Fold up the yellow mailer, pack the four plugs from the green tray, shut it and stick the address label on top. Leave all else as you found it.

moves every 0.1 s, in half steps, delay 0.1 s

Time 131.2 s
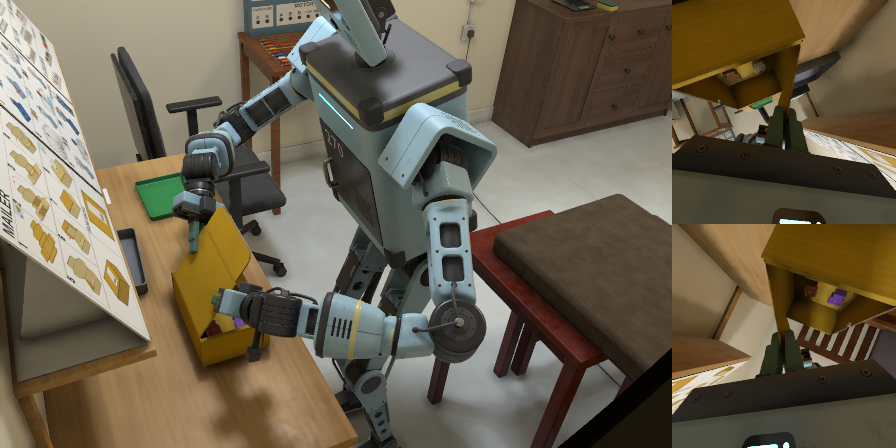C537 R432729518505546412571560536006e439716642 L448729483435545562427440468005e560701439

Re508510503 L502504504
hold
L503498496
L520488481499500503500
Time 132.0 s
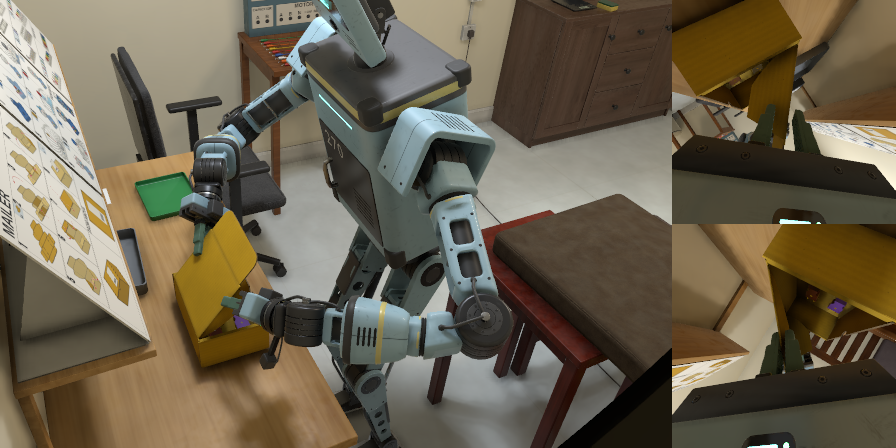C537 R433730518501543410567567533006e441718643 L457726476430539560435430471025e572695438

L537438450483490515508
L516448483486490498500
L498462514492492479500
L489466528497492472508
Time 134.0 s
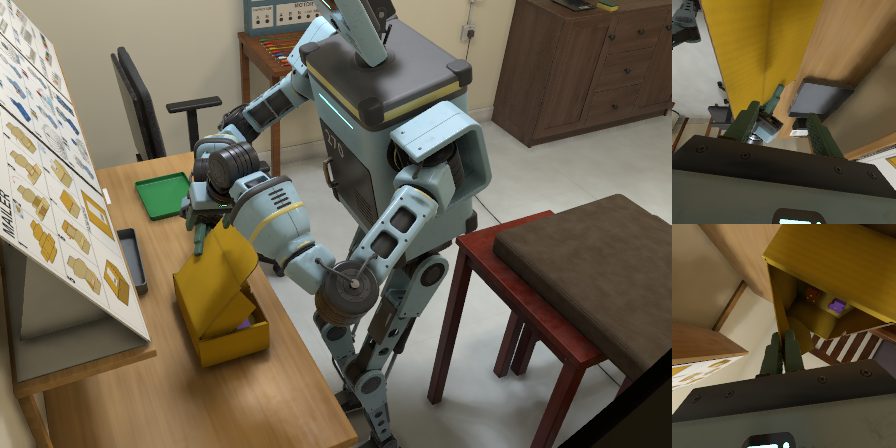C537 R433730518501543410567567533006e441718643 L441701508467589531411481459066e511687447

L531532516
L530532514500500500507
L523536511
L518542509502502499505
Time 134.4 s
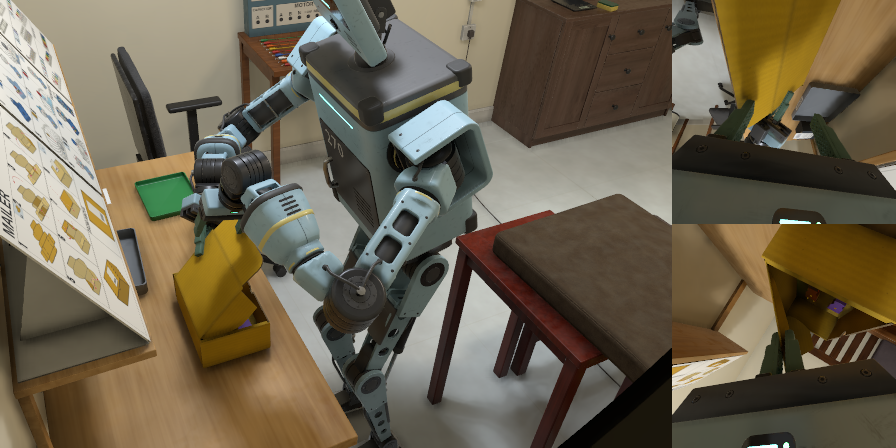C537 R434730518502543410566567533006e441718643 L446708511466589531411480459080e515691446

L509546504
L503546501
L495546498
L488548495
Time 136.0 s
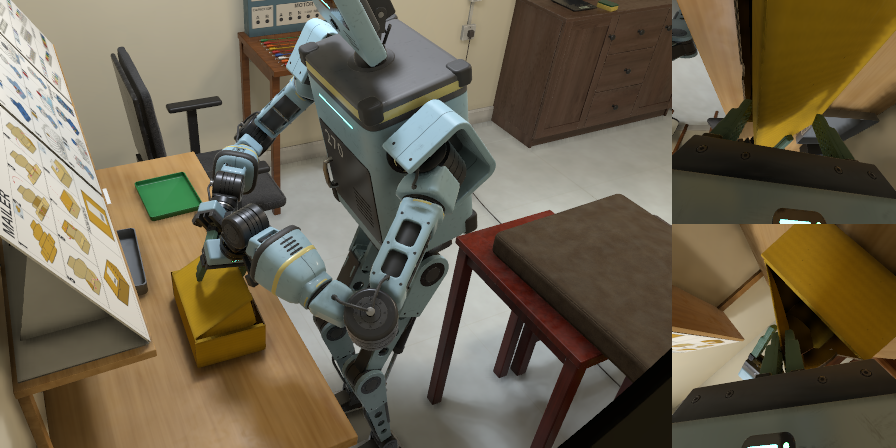C537 R437736520489528405542588521006e452727648 L445738511468589532410482460085e524705448

R512526505489498523500 L500510500
R511524504492498520500 L498504501
R508518503497498513500 L497500499
hold
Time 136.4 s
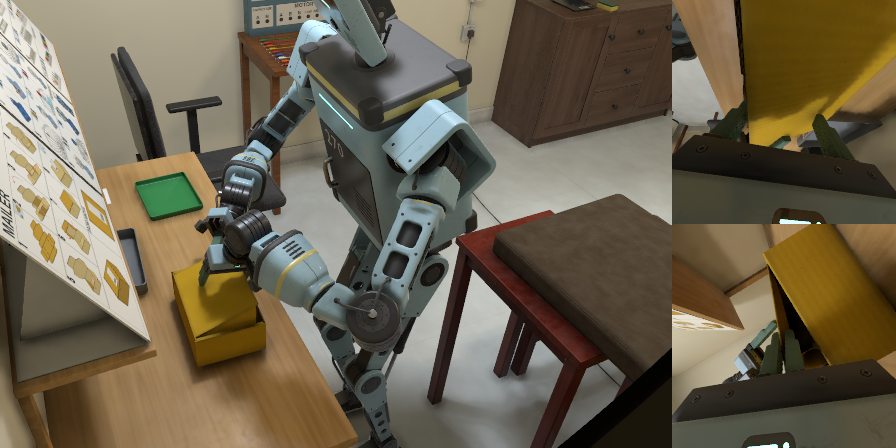C537 R438739521485518403526596513006e458731650 L446741511467589532410481460085e525706449

hold
L505496502501498497500
L513494507503500492500
L515494508506500490500
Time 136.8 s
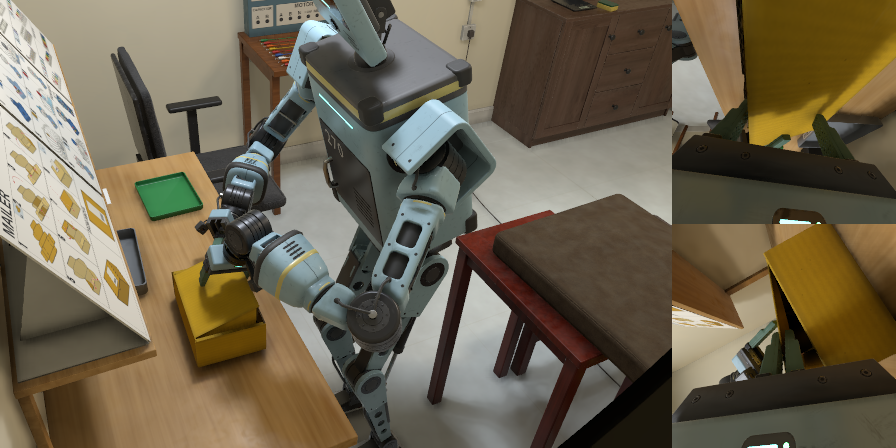C537 R438740521485517403524596513006e459731650 L447742511468589532410482459085e525706449

R504506503502498499515 L517494507505500488517
R498498501503500492514 L521496510506500486500
R498492505504500487500 L519494511509500482500
R500488527500498491500 L512496505
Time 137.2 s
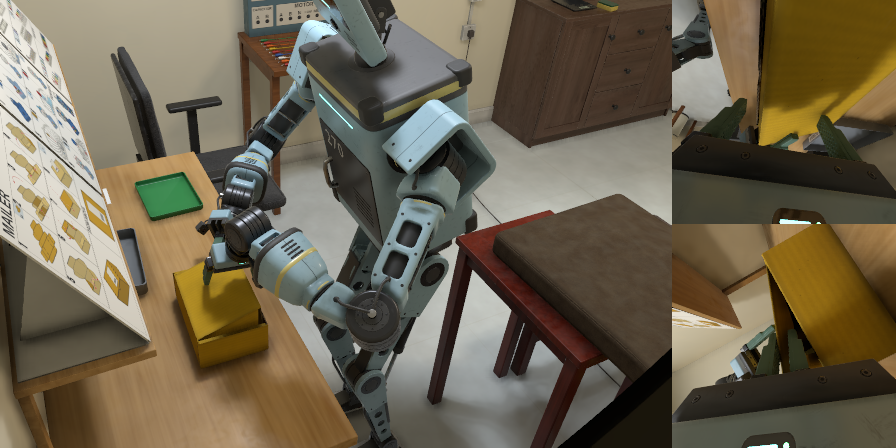C537 R439740521486519403526595515020e458730650 L451740513476590536409492459102e524705449

R505488554495496496500 L505500502502500495500
R505486576496496497500
R499484586498498496500 L504504503501500497503
R489472584505500488503 L509512504503500496500
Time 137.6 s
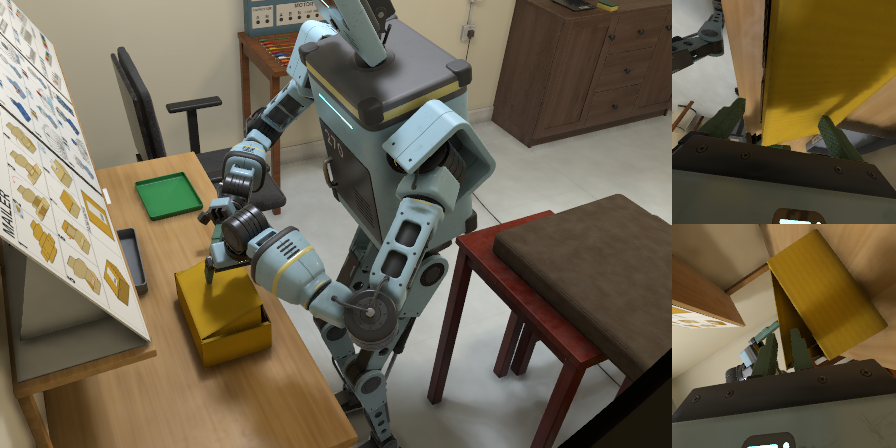C537 R440737532489519402531594515020e456725661 L452739514481591538409498459102e523705449

R480462580512502483500e470416574 L513520504504500494503
R468470565513498509500 L512524505
R459486552512490541500 L509524504502500495500
R454492546512486554500 L506522504502500495500
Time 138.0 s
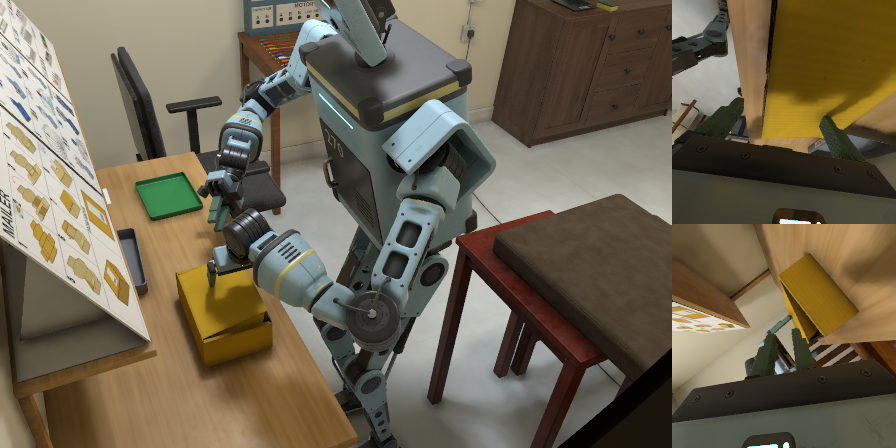C537 R436731549489525404534592521023e452708677 L454742515483590539409501458106e525706449

R451492545512486559500 L504520503
R452492547512486559500 L503514501
R454492546513486556500
R454492546513484556500
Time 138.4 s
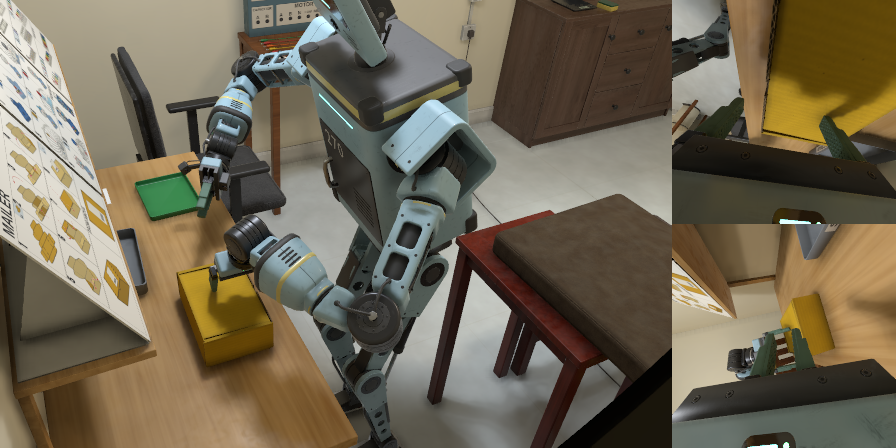C537 R425729559487529405490595531023e446691683 L454745515484590540409502458106e526707449

R451492545513484556503 L503504501
R451492545515484555500 L503494501
R453494544515484555500 L503480501
R451494545516482557500 L498458501
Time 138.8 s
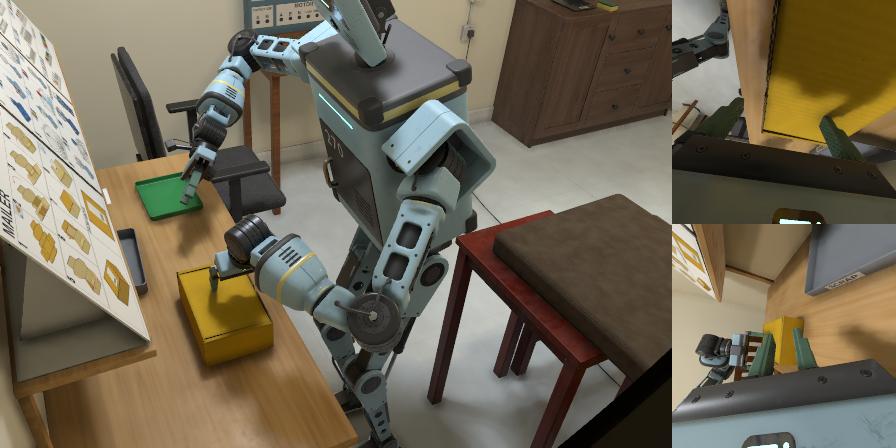C537 R415727569485533407448578536026e444677687 L455745515484591539409502458106e525707449

R451496545515482555500 L498444501
R448498544515482555500 L500438500
R448502544516482554500 L500442500
R449500541516480554500 L500464500
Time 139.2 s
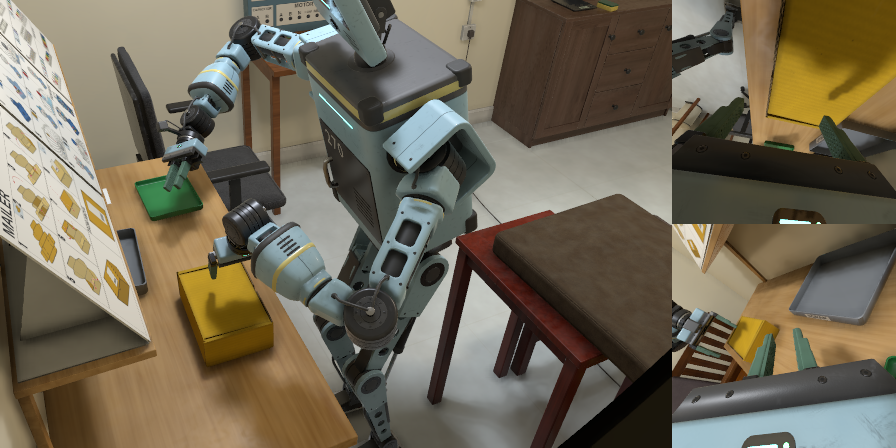C537 R404726579483537409417544533026e445670689 L455734515485591540409503458106e523703448

R448502540516480554500
R446504539516480554500
R446504539516480553500
R445508537517480552500
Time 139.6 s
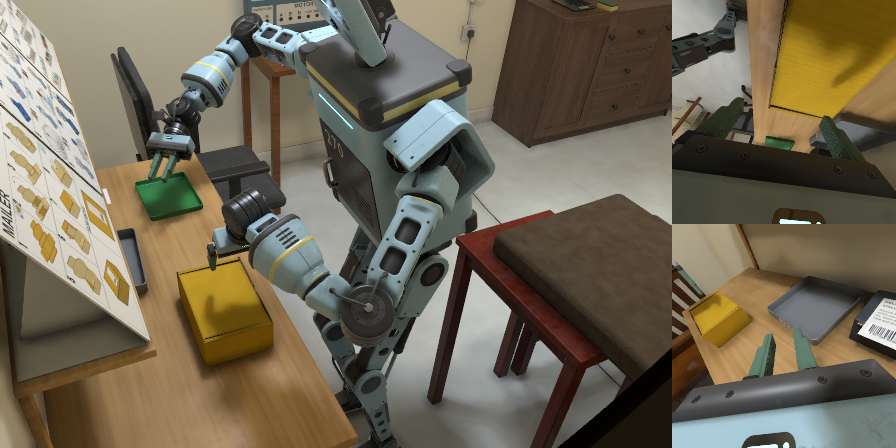C537 R393726589480540411402501522026e446668690 L455730515485591540409503459106e521701448

R444510535518480554500
R445512533518478554500
R445512533517478552500
R445512533517478552500
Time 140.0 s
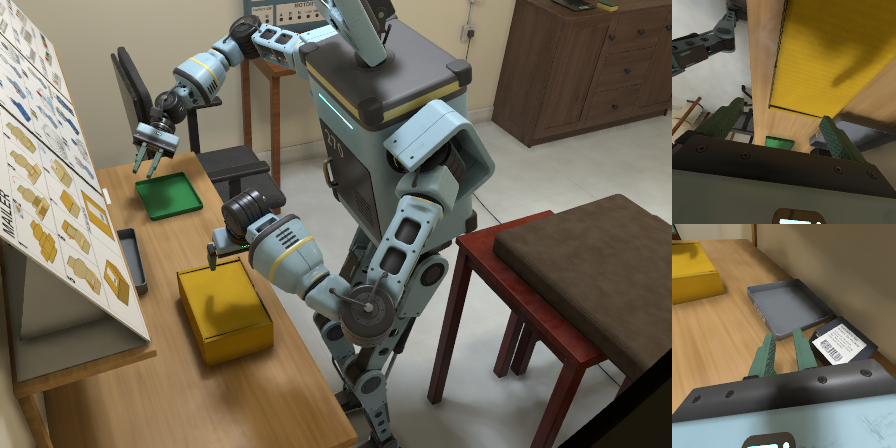C537 R381728597478544413408460503026e445669689 L455730515485591540409503459106e521701448

R443512533519478551500
R445514533519476551500
R448512531518478549500
R467508519513486529500
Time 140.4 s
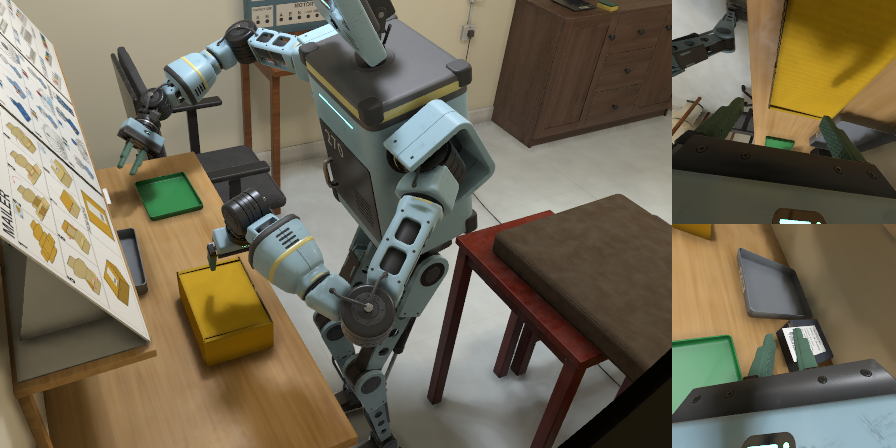C537 R368731604475547415432429481026e442672685 L455730515485591540409503458106e521701448

R489502505505496509500
R500500500
hold
hold
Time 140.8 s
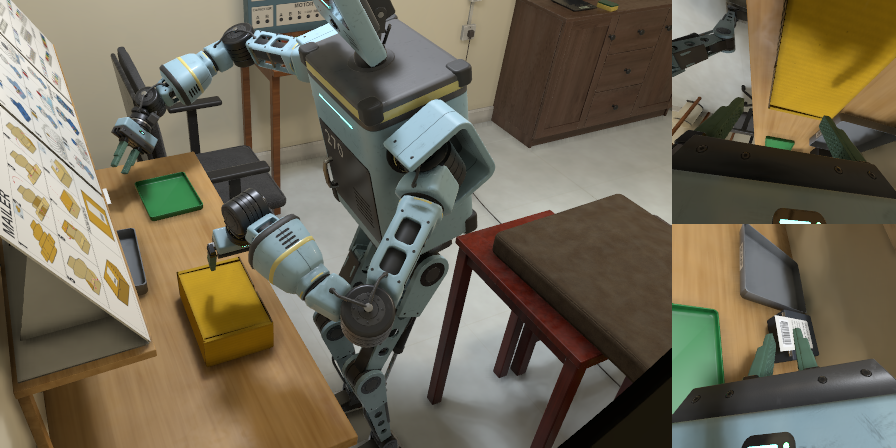C537 R364732607474548416443422473026e440673684 L455730515485591540409503459106e521701448

hold
R495524480495500512500 L495500480504500498485
R490550462489502523500 L492500462505500497470
R489560456488502524500 L490502454507500496500
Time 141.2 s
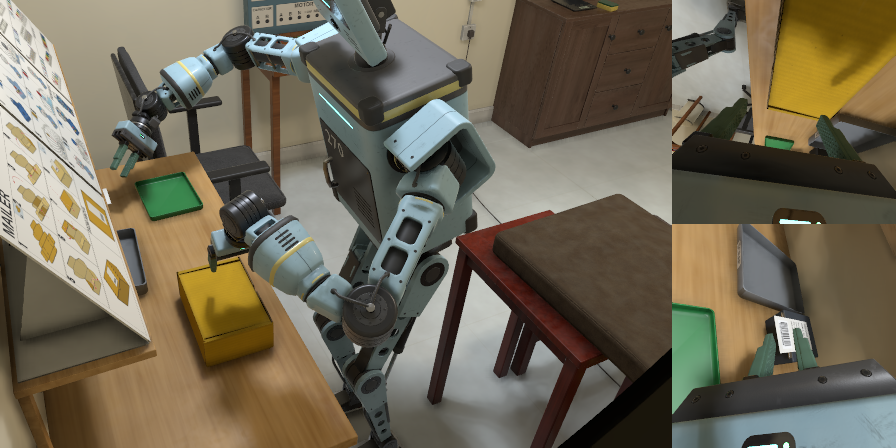C537 R364735604471545415448418475026e440675683 L454730512486590541409504458090e522701447

R485550463489502522500 L488502454507500496477
R480534474494502514500 L488502454505500497500
R476516483 L488502454505498497484
R470506486 L487500453505498497500
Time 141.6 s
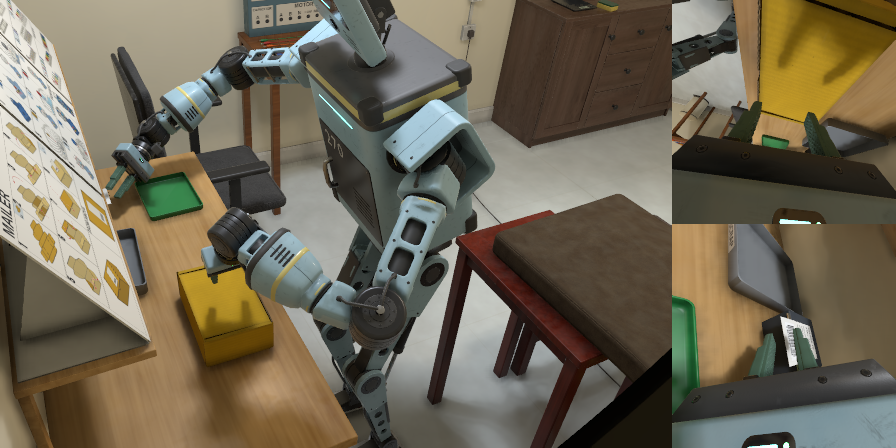C537 R359745597465535413459411480026e438687677 L451730502488588545409509459053e525700445

R473508487499500498474 L490502454507500496484
R484504490 L489502456508500498500
L488502454505498497483
R500500500 L490502454505498497500
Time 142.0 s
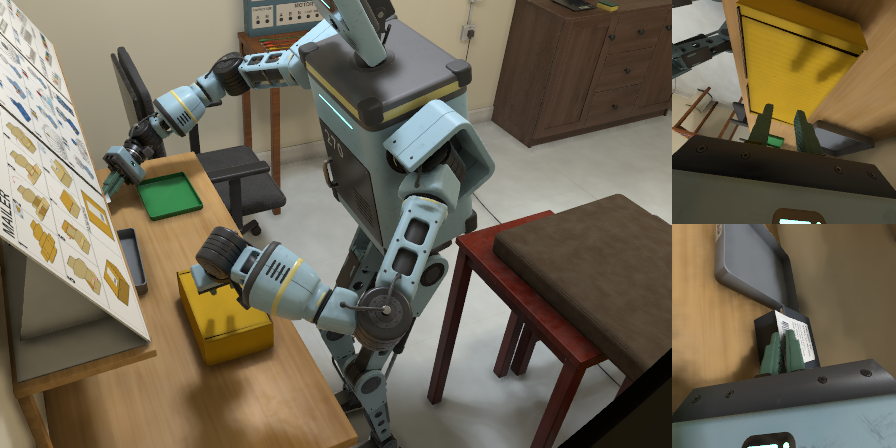C537 R355744595465534413459410482002e435690671 L449730492489586550410513459023e527699443

L488504454505500497484
L486502455505500497500
L485498458505500497500
L492498475
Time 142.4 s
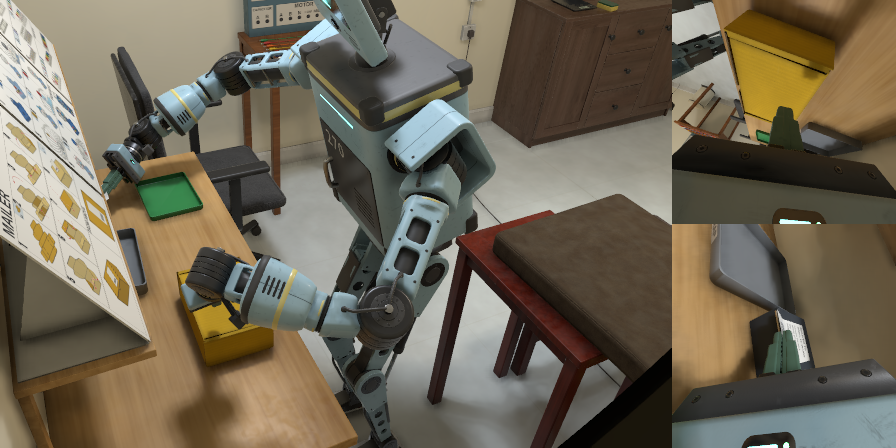C537 R355743595465533412461410482000e435689671 L447731482491584554410517459000e527697443

hold
L497500499500498500500
hold
hold
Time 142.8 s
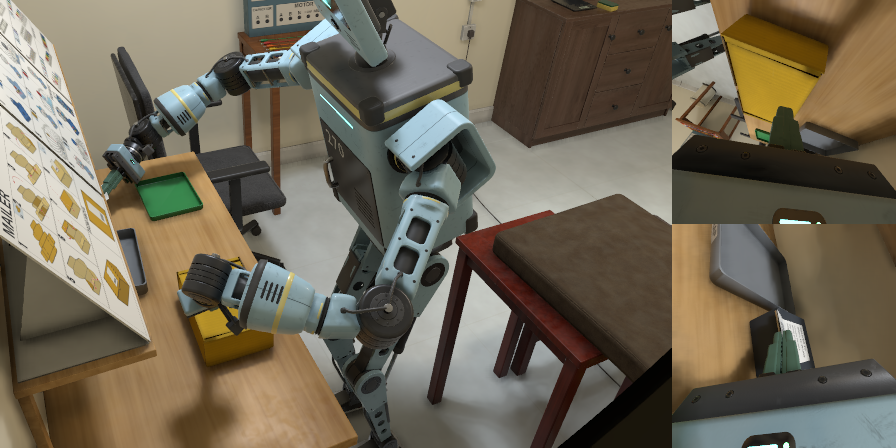C537 R355743595464533412461410482000e435690671 L446731480491583555411517459000e526697443

R508512503
R514504506
R526488511504500491500
R536470518505500488500
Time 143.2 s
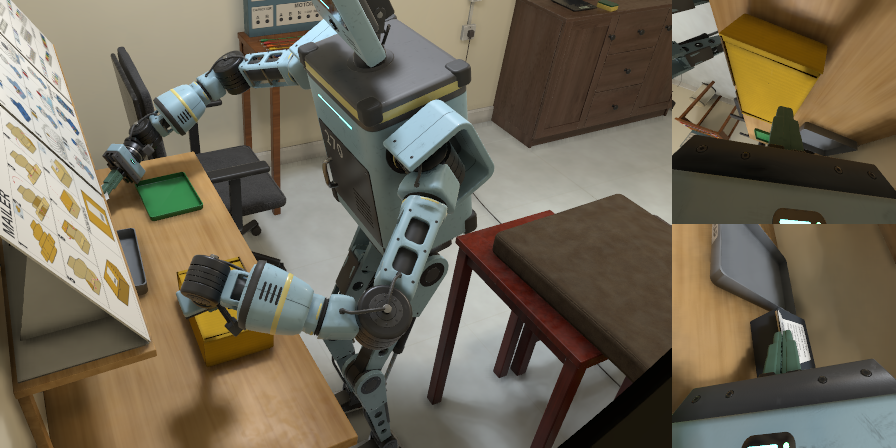C537 R356743595465534413460410481000e435689672 L445731480491583555411518458000e527697443

R526446516507502487500
R517436507508500485500
R511426499508500485500
R515428490508500485500
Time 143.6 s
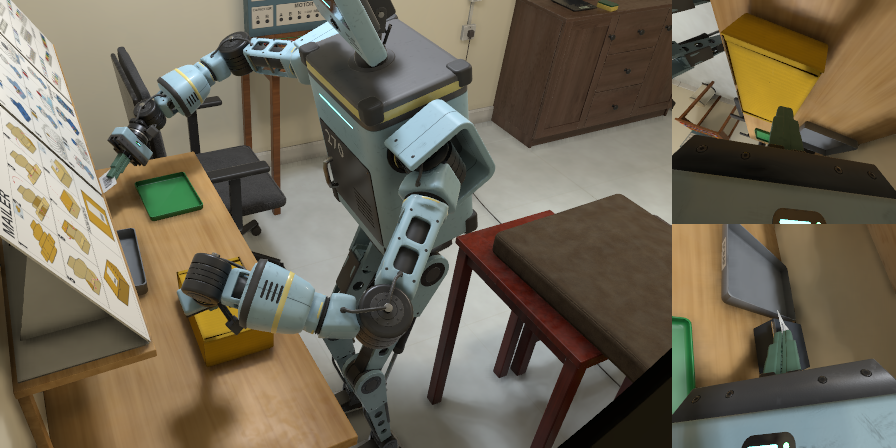C537 R361731597468542415451416477000e438678680 L446730480491583554411517458000e527697443

R531444468506500486500
R547468447504498489500e496462500
R559486432504498494500
R567494424504500494500
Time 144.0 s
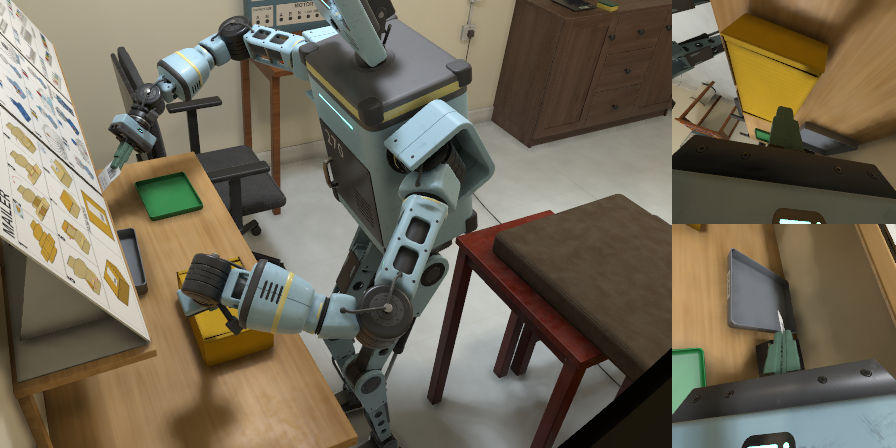C537 R369721589472548417444422474000e438667682 L446731480491583554411517458000e526697443

R570494422502500495500
R570496422502500495500
R569498420504498494500
R567496421504498494500
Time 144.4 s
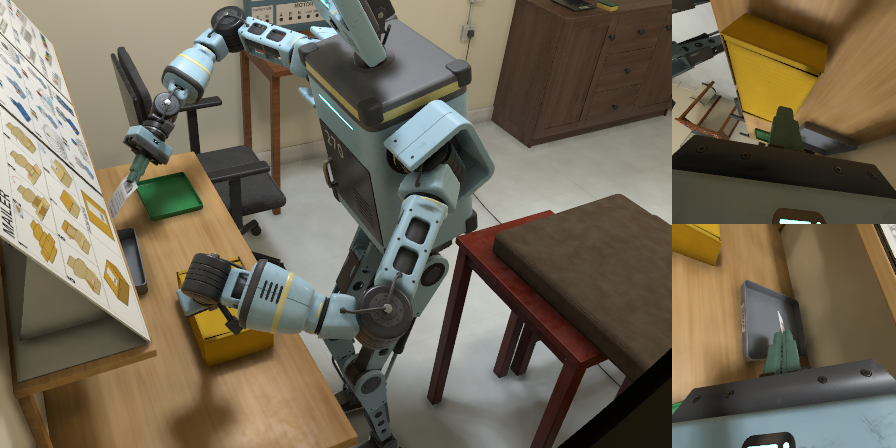C537 R384720571474550417440424473000e434660677 L446730480491583554411517458000e526697443

R568496423504500494500
R569498424504500494500
R569498424504500494500
R568498423
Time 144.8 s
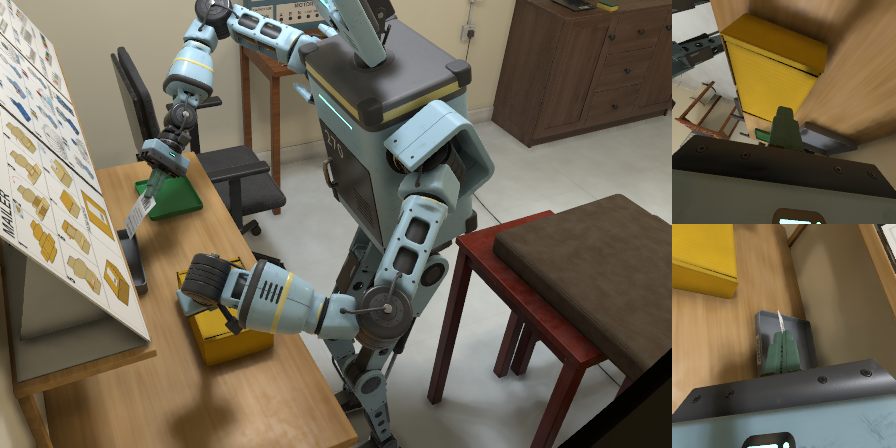C537 R399719554477553419437428471000e427644661 L446731480491583554411517458000e526697443

R570496422503500496500e483472414
R570498422504500494500e486488420
R570498422504500494500e488500419
R570496422502500495500
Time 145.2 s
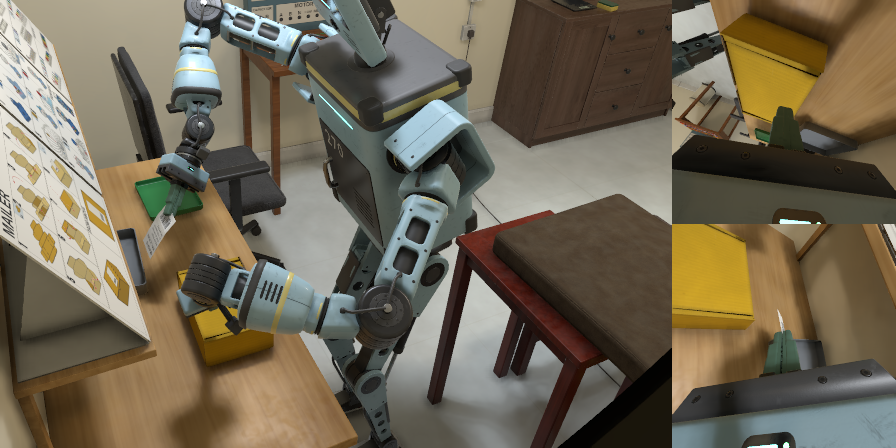C537 R414718537479556420434431469000e423637641 L446730480491583554411517458000e526697443

R572496421501500493500
R570494422502500495500
R570496422504498494500
R570496422504498494500
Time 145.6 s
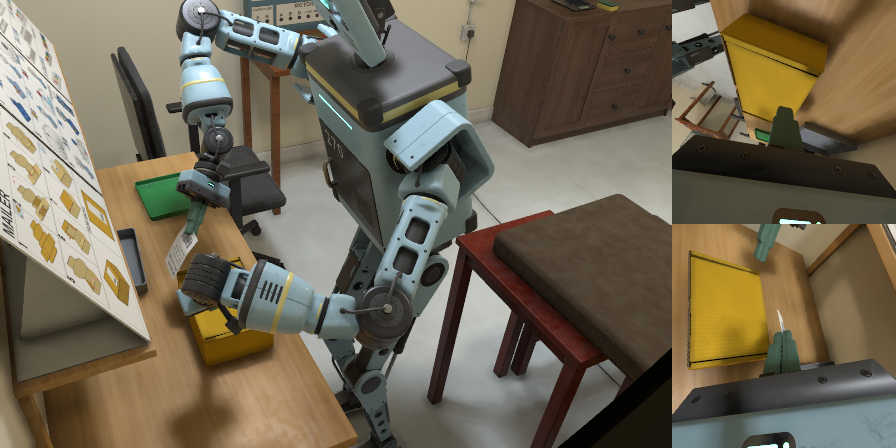C537 R430718520481558421431435468000e422636621 L446730480491583554411517458000e526697443

R570496422502500495500e530486400
R567496428502500495500e534488409
R541498457e524492445
R513498486e509498482
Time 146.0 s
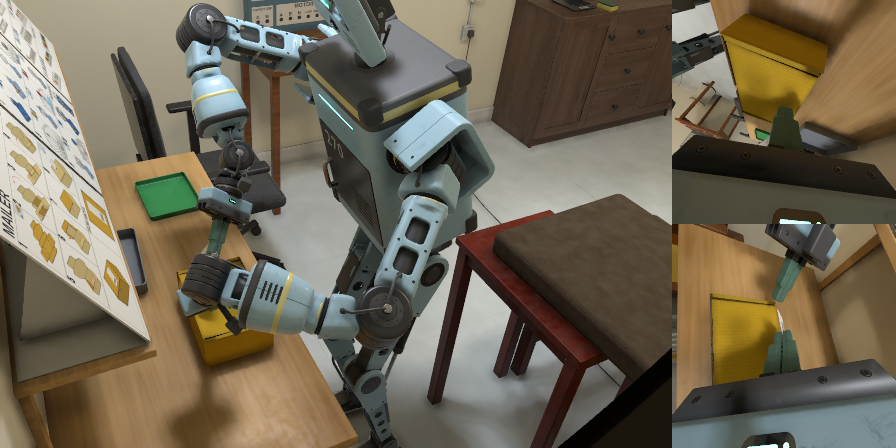C537 R444717503484561422429438466000e428633600 L446730480491583554411517458000e526697443

hold
hold
hold
hold
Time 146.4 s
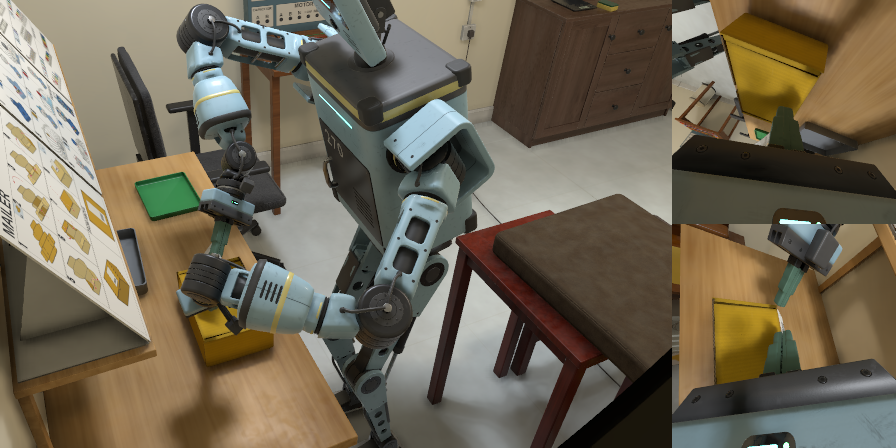C537 R444717503484560422429438467000e429632598 L446731480491583554411517458000e526697443

R501516497
R502532495
R508538498
R516536505
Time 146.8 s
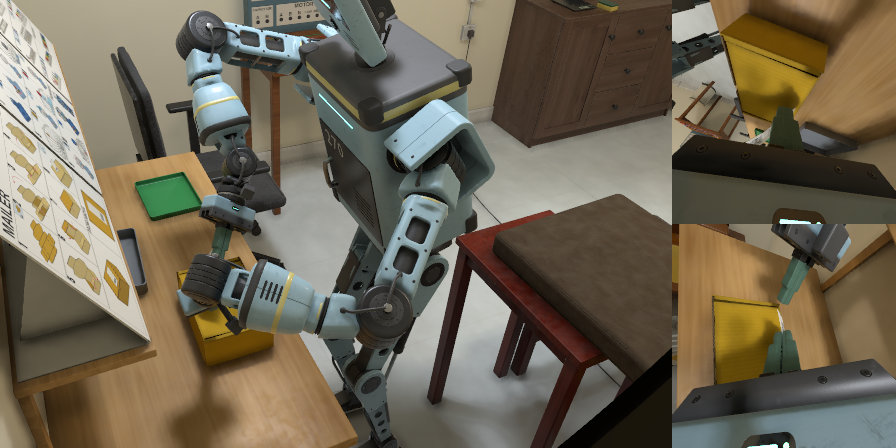C537 R445721502484561422429438467000e428636597 L446731480491583554411517458000e527697443

R523532511
R528528515
R527528513
R523530511e500526487 L497502504
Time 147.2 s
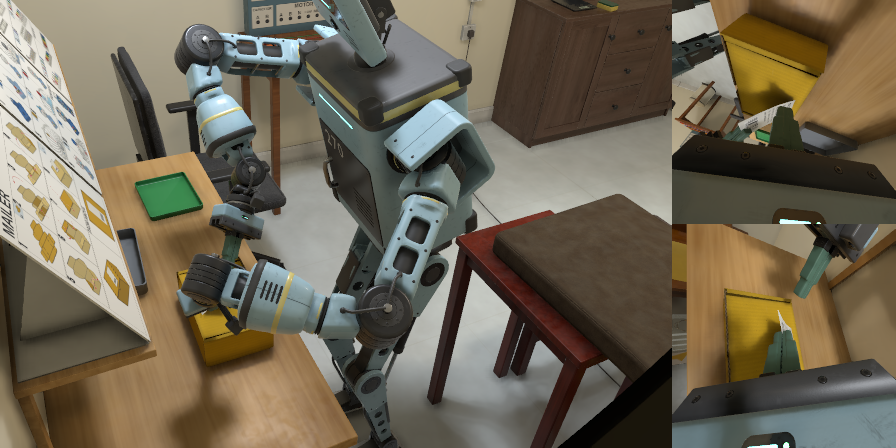C537 R450728505484561422429438466000e426643595 L446731480491583554411517458000e526697443

R518532509 L489510523
R514530506 L481518546
R509528504 L476522559
R506526504 L476522559
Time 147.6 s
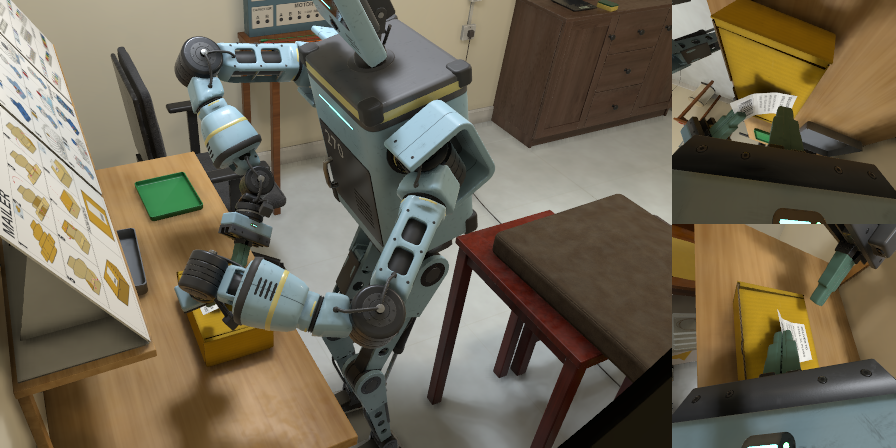C537 R454735506484561422429438466000e426649593 L443733487491583555411518458000e524698444

R506526504 L480528548
R506526504 L487534536
R504516503 L494538519
R503506501 L501540506
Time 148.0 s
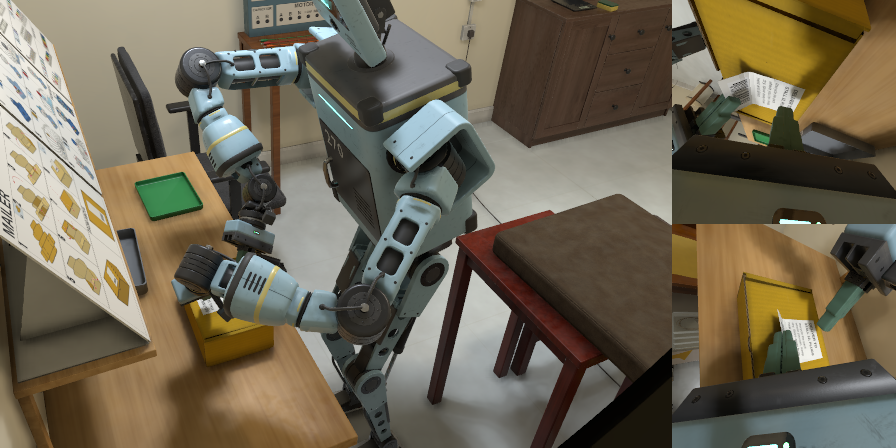C537 R455740507484561422429438466000e425655593 L439740496491583555411518459000e519702449

L503532501
L500522500
L500514500
hold
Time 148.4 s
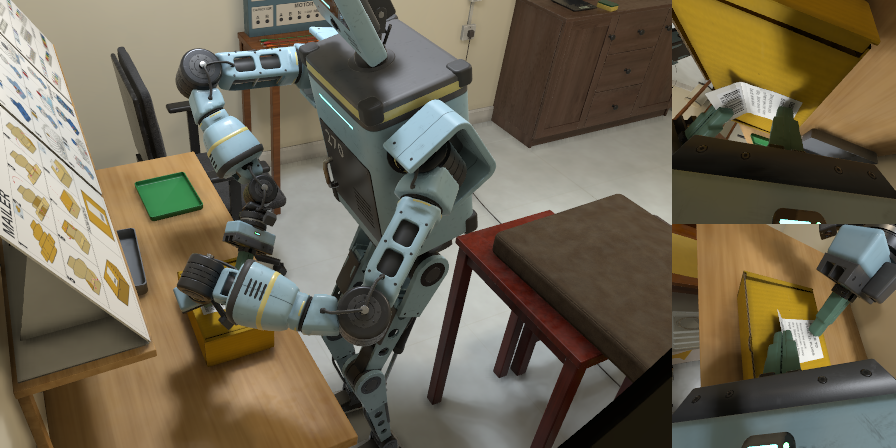C537 R455740507484561422429438466000e426656592 L439745497491583555411517459000e520705450

R500500500499500498500 L500512500
hold
hold
R500498500499500498514
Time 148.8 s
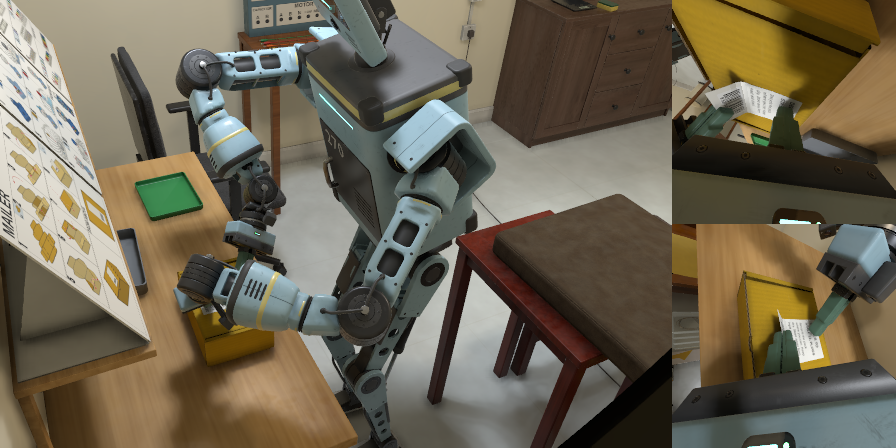C537 R455740507484561422429438467000e426656592 L439745497491583555411517459000e520705450

R500498500500500500513
R500496500
R500496500e502494499
R506492504e502490499
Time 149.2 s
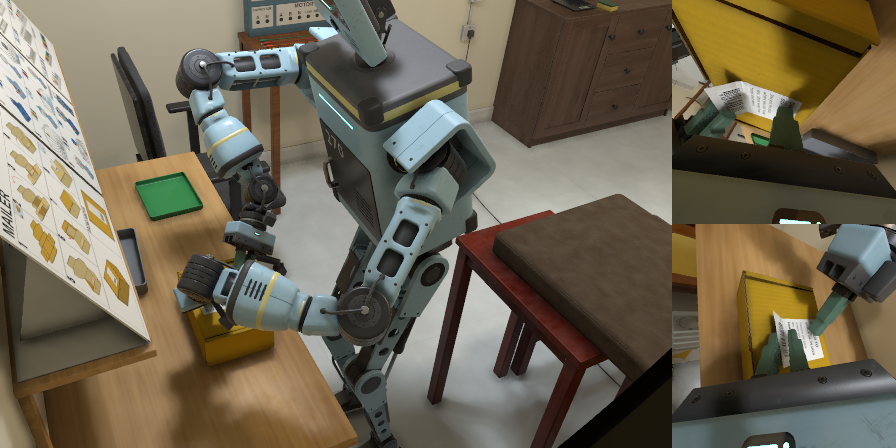C537 R455740507484561422429438467013e426656592 L439745497491583555411517459000e520705450

R518484509e502488499
R526476511499500498503e503482496 L503504501495500498514
R529466512 L505492502486502498510
R530450514500500500511 L512482505479502502517
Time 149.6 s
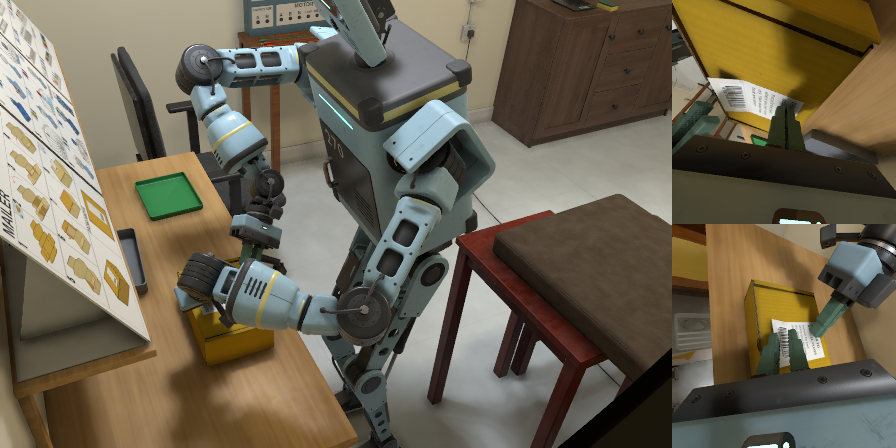C537 R459736509484561422428439467013e426653592 L440744497491585553411516458009e519705450

R530432514 L522476509477502503500
R524442512e514446502 L534482514478502505508
R513472504 L544490520476502506500
L543500519478502505500
